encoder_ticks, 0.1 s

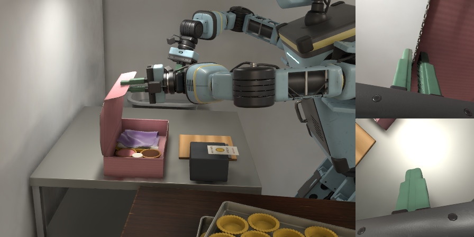R joints 132 49 -105 104 101 -61 -2, 546 -186 175, 25 34 -91, 82 -57 1, 0. L joints 117 34 -104 102 1 -68 11, 695 146 240, 100 0 -10, -10 0 -100, 10. Torso joints 432. Base. Camera 509 1333 580, 2 -94 -35, -100 -3 3
3545,2607,849,3234,3198,1359,2024,0,3380,2433,867,3213,2063,1276,2170,10,432,0,0,2048

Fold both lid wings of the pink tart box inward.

3545,2606,849,3233,3198,1359,2023,0,3368,2433,862,3214,2030,1269,2183,14,432,0,0,2048
